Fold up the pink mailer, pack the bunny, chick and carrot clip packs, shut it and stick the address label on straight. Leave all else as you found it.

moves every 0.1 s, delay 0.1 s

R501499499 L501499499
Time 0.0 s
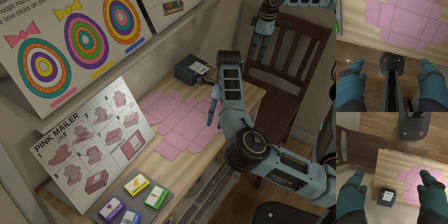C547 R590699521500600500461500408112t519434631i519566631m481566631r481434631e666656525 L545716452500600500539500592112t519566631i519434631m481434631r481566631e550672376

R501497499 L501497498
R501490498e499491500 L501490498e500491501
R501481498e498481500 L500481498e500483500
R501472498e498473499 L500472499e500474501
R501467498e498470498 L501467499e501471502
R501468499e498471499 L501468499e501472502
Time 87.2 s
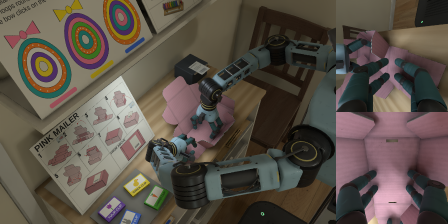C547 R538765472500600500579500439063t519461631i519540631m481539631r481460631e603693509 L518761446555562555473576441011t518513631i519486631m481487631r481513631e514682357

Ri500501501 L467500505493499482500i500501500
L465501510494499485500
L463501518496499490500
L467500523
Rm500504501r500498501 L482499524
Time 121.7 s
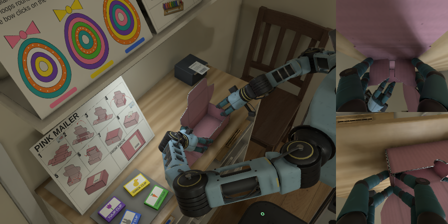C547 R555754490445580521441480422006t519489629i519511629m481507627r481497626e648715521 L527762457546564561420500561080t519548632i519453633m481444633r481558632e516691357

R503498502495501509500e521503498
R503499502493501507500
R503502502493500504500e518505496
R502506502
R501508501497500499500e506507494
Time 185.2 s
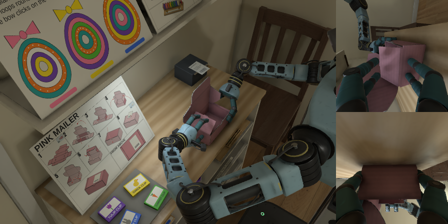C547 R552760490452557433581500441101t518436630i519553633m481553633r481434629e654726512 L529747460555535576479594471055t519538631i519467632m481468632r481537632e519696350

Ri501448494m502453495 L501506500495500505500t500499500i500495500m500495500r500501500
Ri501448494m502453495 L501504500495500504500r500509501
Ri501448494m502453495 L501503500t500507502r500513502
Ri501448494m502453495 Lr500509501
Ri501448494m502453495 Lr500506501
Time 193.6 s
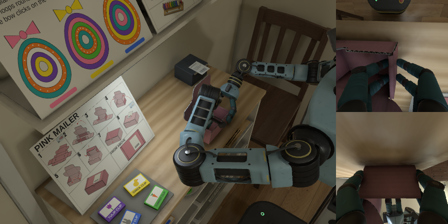C547 R552760490452557434581500441103t519435631i519554633m481554633r481432629e654726512 L530754461492599511441504419010t519515627i519489627m481489627r481515628e517695380

Rt499500500i500498500m500497501r500504502 L501500499501500501500t500497499e528555500
Rt500501500i500499500m500498500r500502501 L501499498505500505500e522541493
Rt500500501i500500501m500500501r500500501 L502497497511499510500i500505498r500496498
Rt500498500i500502500m500502500r500499500 L503495497515499514500m500503499
Rt500496499i500504501m500504501r500497500 L504495496517499515500t500497499r500496498
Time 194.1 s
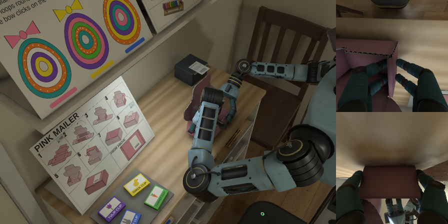C547 R551760489452557434581500441107t519433630i519556633m481556632r481429628e653726512 L530754461486597518442506419009t519515627i519489627m481489628r481514627e525715377

Rt500497499 L504496496517499515500i500506498m500504498
Rt501500500 L504497496517498515500t500504503i500496503m500498502r500504503
Rt500501500r500501500 L504498497516497516500t500501502i500501501m500504499r500499501
L505498497515497515500t500495499i500509497m500512496r500491498
Rm500499500 L504499497510497511500t500492498m500511496
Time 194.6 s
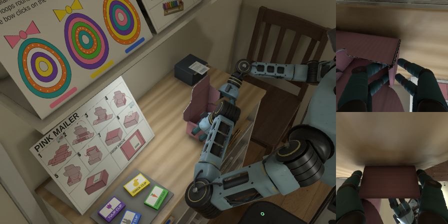C547 R551760489452557434581500441112t519431629i519560634m481560633r481426627e653726512 L530752460464585539442513420015t519518629i519487629m481488629r481514628e527717367

Rr500501500 Lt500494499i500506498m500507498r500495499
L501500499502499502500t500498501i500500501m500505499r500500501
L501499500501500501500t500497500i500501500m500506498
L500499499t500492497i500510496m500514494r500492497
Rr500501501 Lt500487494i500517491m500520489r500485492
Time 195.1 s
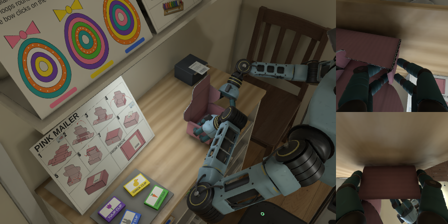C547 R551760489452557434581501441112t519431629i519560634m481559633r481427627e653726512 L531752460458579544442514420011t519516630i519489629m481488630r481512629e528719364

Li500516492m500519490r500487494
Lt500489496i500514493r500489495
Lt500489496i500515493m500521489r500488495
Lt500488495i500515492
Lm500521488
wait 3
L500500498502500499500
Rr500502501 L500501498504500497500
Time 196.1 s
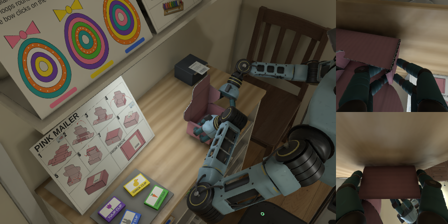C547 R551760489452557434581500441112t519431629i519560634m481559633r481426627e653726512 L531752459458579544442513420007t519514629i519492628m481489630r481509628e528719364

L499502497506499496500
L499503497508499495500
L499504497507499496500
Lm500522488r500490496
Rm500499500
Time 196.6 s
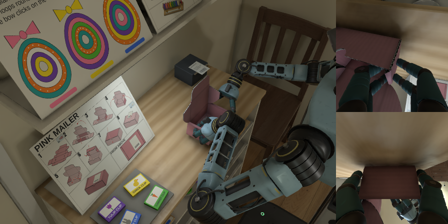C547 R551760489452557434581501442112t519431629i519560634m481559633r481426627e653726512 L531753459461578549443522421007t519515629i519492628m481488630r481508628e528719359

hold
hold
L501503500t500486494i500518490m500526485r500488494
Rm500499500 L501506501t500484493i500520488m500528483r500486493
R498498500 L502508502
R496497500t500504502i500500498m500504498r500504502 L502508502
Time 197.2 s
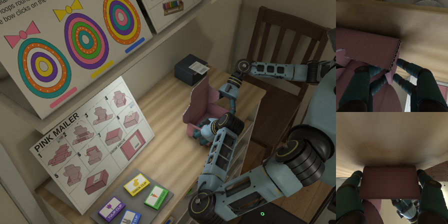C547 R551760489452557434581501442112t519431629i519560634m481559633r481426627e653726512 L530755459462578550443523421006t519514628i519492628m481488630r481508628e529719359

R496497500t500510502i500494497m500505498r500503501 L501506501501500499500i500520488
R498498500t500506501i500505498m500503499r500503501 L501503500m500527483r500484492
Rt500504502i500491503m500487503r500515505
R501499499t500512504i500473505m500472504r500528507
R501501499t500520505i500459503m500462502r500537507
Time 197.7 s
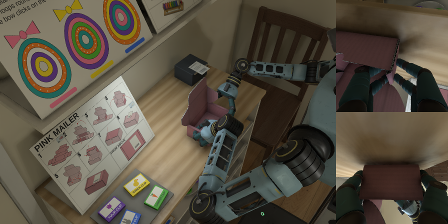C547 R550759490452557434581500441109t519436630i519561632m481561632r481431629e652725512 L531757460463578550443524421006t519514628i519492628m481490629r481510628e529720359

R501504499t500521505m500467502r500534506
Rt500521504i500464502
Ri500466502
hold
hold
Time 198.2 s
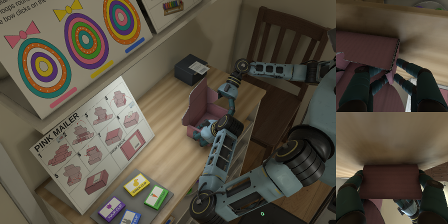C547 R550760490452557434581501441104t519437631i519557633m481556633r481434630e652726512 L531757460462578550443524421006t519514628i519492628m481490629r481510628e529720359

L501499499498497499500t500488495i500516491m500522487r500489495
L502498498496495499500t500490496i500513493m500519489r500492497
L502495497496496500500t500492497i500510495m500517491r500495499
L502492497497497500500t500492497i500509496m500515492r500496499
L501490497499499500500t500493497i500507496m500514492r500497499
L500489497501499500500t500494498i500507497m500513493r500498499
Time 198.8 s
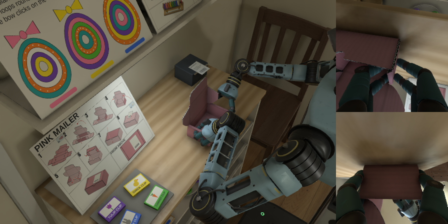C547 R550760490452557433581501442104t519437631i519557633m481556633r481435630e652726512 L531756459461580546446520418007t519515629i519492628m481489630r481510629e529720362

L500489497504499499500i500506497m500513494
L499490497506499498500m500513493e502500488
L499492497506499497500t500492497i500507496m500515492e503501489
Rt499519504i500465502r500532505
Lt500491497i500509496m500518491
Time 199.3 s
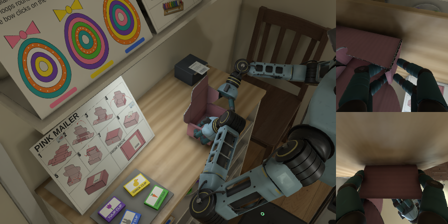C547 R550760489452556433581501442103t519437631i519557633m481556633r481435630e652726511 L531753459462579548447524419009t519516629i519491628m481487630r481510628e530720360

Lt500490496i500510495m500519490r500498499
hold
Lr500498500
L500499499500499501500i500510494
L501502499499499501500i500511494m500521489
L501505500497500501500m500519490
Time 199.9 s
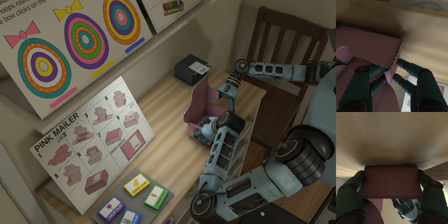C547 R550760489452556433581500442103t518437631i519556634m481556633r481435630e652726511 L531753459462579549447524419008t519515629i519491628m481487630r481509629e530720359

L501507500497500501500
L501508500i500509495
L501509500499499500500
L501507500t500496498i500504498m500509496r500498499
Lt500501500i500500501m500499500r500499500
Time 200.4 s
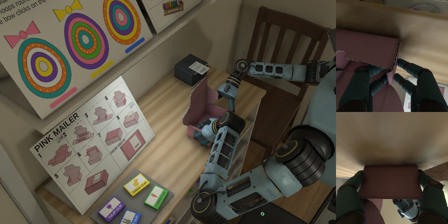C547 R550760489452557433581501442104t518437631i519557634m481556633r481435630e652726512 L531756459461580546447521418007t519515629i519492628m481489629r481510629e530721361

Ri500464502r500531506 Lt500502500i500498500m500497500r500502500
Lt500502500i500498500m500497500
L501499500m500498500
L501496500499500501500t500502500i500499499m500498500r500502500
L501493499
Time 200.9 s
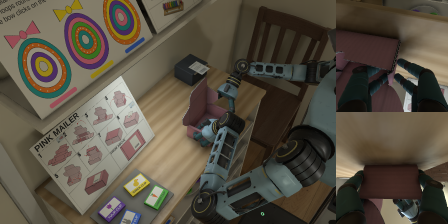C547 R550760489452558434581501442104t519437631i519557634m481556633r481435630e652726512 L531756459461580546447521418014t519518629i519488629m481486629r481513629e531722361

L500491499500500501500t500501500
L500490498503500499500t500498500
L499490498505500498500
L500491497506500498500i500504499
Rt500519504i500463502m500469502r500531506
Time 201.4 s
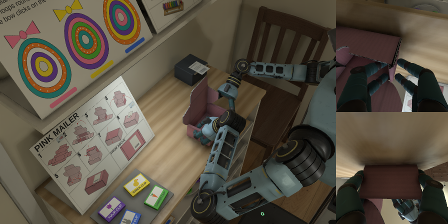C547 R550760490452557434581501442104t519437631i519557634m481556633r481435630e652726512 L531753459461579548447524418017t519517629i519484629m481484629r481514629e530721360

L500497499i500505498
Li500506498
Li500507498
hold
Rt500514503i500472503m500477502r500523505 Lt500499500i500507498
Rt500505501i500491502m500492501r500507502 Li500508497
R501500500t500499500i500501500m500501500r500499500
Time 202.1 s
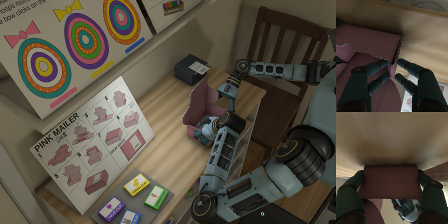C547 R550760490452557434581501441104t519437631i519557634m481556633r481435630e652726512 L531752458462578550447526419017t519518629i519485629m481484629r481514629e530721359

Rt500497500i500503499m500503500r500497500 Li500508497
R501499500t500496499i500504499m500504501r500496499 Li500509496
Rt500491496i500512495m500513496r500493497 Lt500498499
Rt500493497i500515493m500515494
Rt500496498i500509496 Li500508497
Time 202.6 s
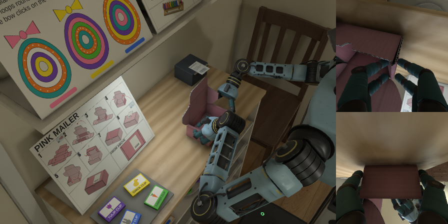C547 R550760490452557434581501441112t519431629i519563632m481563632r481428628e652726512 L531752458462578550447526419015t519518629i519487628m481484629r481514629e530721359

Rm500505497r500501500 Lt500497499
Rm500500499 Li500507497
Rm500499500 Lt500496499
hold
hold
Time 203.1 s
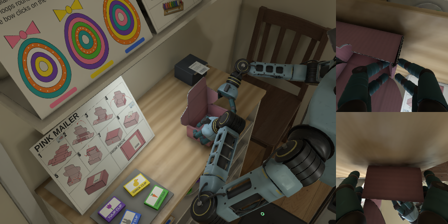C547 R550760490452557434581500441112t519427627i519573628m481573627r481427627e652726512 L531752458462578550447526419014t519518629i519488628m481484629r481514629e530721359

Lt500496499i500506497
hold
L500500499500501500500t500501502i500499502m500499501r500501501
L498500498500503500500t500497500i500505499m500508498r500493498
L497500497500504500500t500491497i500513495m500516494r500484494
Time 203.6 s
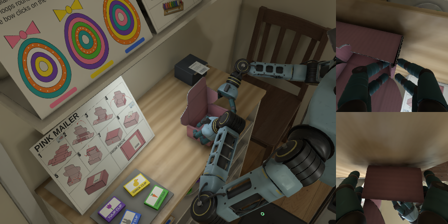C547 R550760490452557434581500441112t519427627i519573628m481573627r481427627e652726512 L531752458462578550447526419014t519518630i519488628m481484629r481514629e530721359

Lt500487495i500518492m500518492r500482492
L500499498t500487496i500519492m500514494r500486494
hold
Lr500489495
Lt500490496i500517491
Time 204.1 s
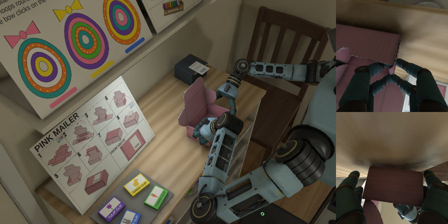C547 R550760490452557434581500441112t519427627i519573628m481573627r481427627e652726512 L530752458464578551444526421007t519514629i519491629m481495626r481504627e530719357

Lm500510495
hold
hold
L501501499501500499500
L500502499
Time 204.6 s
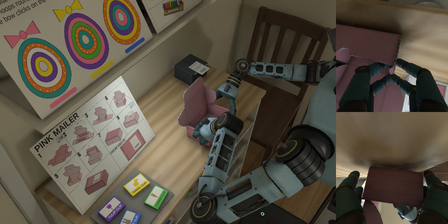C547 R550760490452557434581500441112t519427627i519573628m481573627r481427627e652726512 L530752458464578551444526421006t519514629i519491629m481495627r481504627e530719357

L500504499502500499500
L500505499
hold
R500500500 L500504500
hold
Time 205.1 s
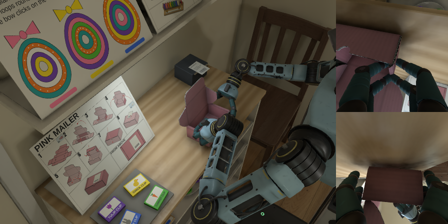C547 R550760490452557434581500441112t519427627i519573628m481573627r481427627e652726512 L530753458464577553445528422006t519514629i519491629m481495627r481503627e530720355

L500503500
hold
hold
L500505500499500498500t500491497r500491495
L500508500499501497500t500492497i500515492m500509496r500492496
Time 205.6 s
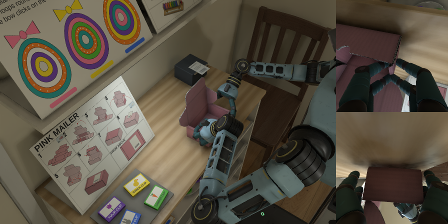C547 R550760490452557434581501441112t519427627i519573628m481573627r481427627e652726512 L530753458464577553445528421006t519513629i519491629m481494627r481503626e530720355

L500511500498501496500t500493498i500514493m500508497r500493497
L499512501497500496500r500495498
L499512501496500496500m500508497r500496499
L499514501495499497500i500512494
L499516501495499497500i500511495
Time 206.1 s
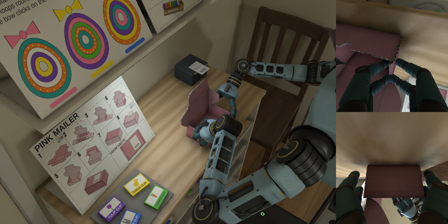C547 R551760489452557434581501441112t519427627i519573628m481573627r481427627e652726512 L530754458466578552445528421007t519514630i519491629m481492627r481502625e530720356

L499517501495499497500t500494497m500508498r500497500
L500517501495500497500
hold
hold
hold
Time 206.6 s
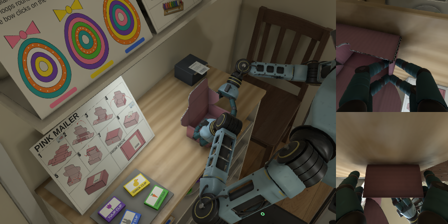C547 R551760489452557434581501441112t519427627i519573628m481573627r481427627e652726512 L530754458465580549446526420006t518513629i519491629m481491627r481501624e530720357

Rt500504503i500495503m500497502r500503502
Rt500513504i500487503m500489504r500512504
Rt500513504i500486503m500488504
Rt500511501m500490502r500510502
Rt500512500i500500501m500505498r500514501
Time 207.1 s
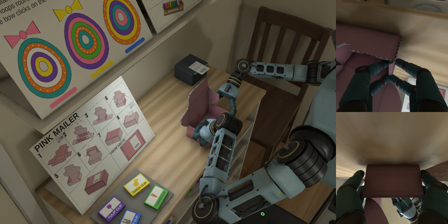C547 R551760489452557434581501441110t519438631i519563631m481566630r481435630e652726512 L530754458465580549446526420006t518513629i519491629m481491627r481501624e530720357

Rt500501501i500494502m500493503r500506502
Ri500492503m500490504
Rt500500501r500500501
Ri500493502m500492503r500500501
Rm500494502
